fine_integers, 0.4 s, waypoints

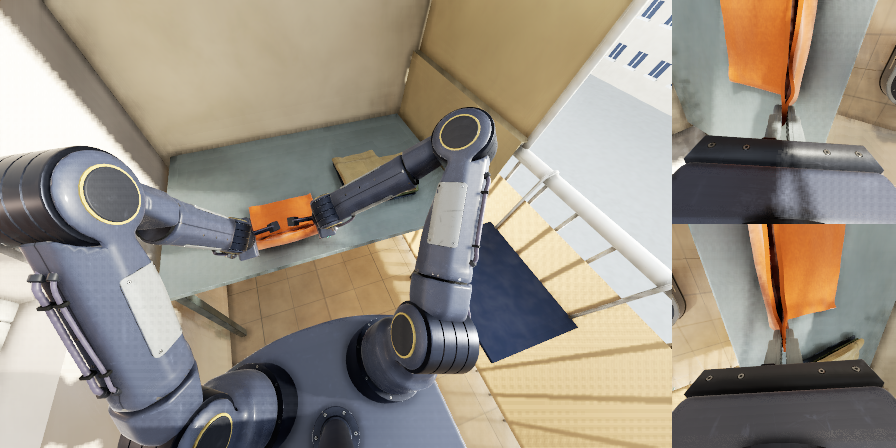R 493 -114 880, 49 0 -87, 87 0 49, 5. L 490 110 879, 48 1 -88, -88 0 -48, 7. Base. Camera 41 -22 1541, 54 -17 -83, -31 -95 0
49309,-11354,87972,19306,19381,4990,495,49024,11002,87903,-19423,19369,-4899,655,0,0,0

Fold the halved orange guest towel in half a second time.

52047,-11416,89907,19891,19985,4100,0,51920,10919,89805,-19937,19925,-4029,756,-22,0,0
